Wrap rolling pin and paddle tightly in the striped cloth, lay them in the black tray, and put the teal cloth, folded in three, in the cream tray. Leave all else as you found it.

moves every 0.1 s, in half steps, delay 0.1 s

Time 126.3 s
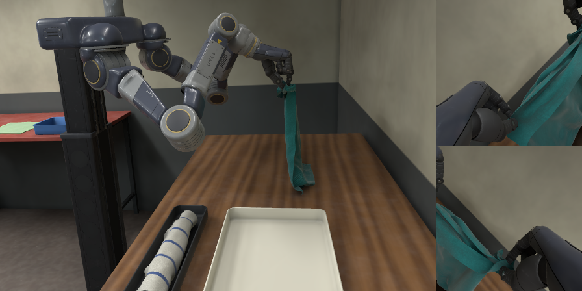C516 R544544539531595505594469515000t517539623i516555624m507545562r490543556l478542551e475558486 L552551595528595486415531543000t516456624i516440625m507455563r490457556l478458551e496564664

R409556515e456546495 L412556514504500505500
R415562514498500506500e450554501 L416562515504500505500e434554510
R420568513499498509500e443556506 L420568513503502507500
R423572512499496509500e434560510 L426570511505504508500
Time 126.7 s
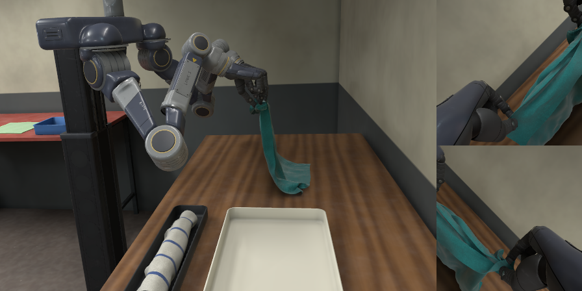C516 R522559542527596504595473515000t517539623i516555624m507545562r490543556l478542551e461573486 L530567598524596488414527544000t516456624i516440625m507455563r490457556l478458551e476581667

R426576511498496511500e424562515 L430572512506504509500
R431576510498494511500e414560523 L433572511505504510500
R444566509496494509500e419550526 L445562507505506510500
R454556508497496508500e428540527 L458552506505506508500
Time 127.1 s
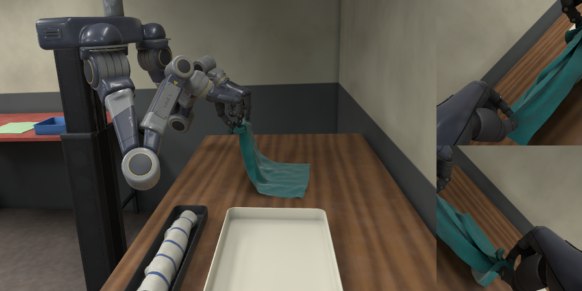C516 R508574545521598504596479519000t517539623i516555624m507545562r490543556l478542551e447584489 L517581600518598490414521547000t516456624i516440625m507455563r490457556l478458551e457591662

R460554507499496509500 L467548507506504506500e426514485
R461556505499494509500 L471548505506504506500e452486538
R461556508497494508500e419512512 L468550505505506508500e471464581
R460558510497494508500e439482462 L467556507503506509500e484450594
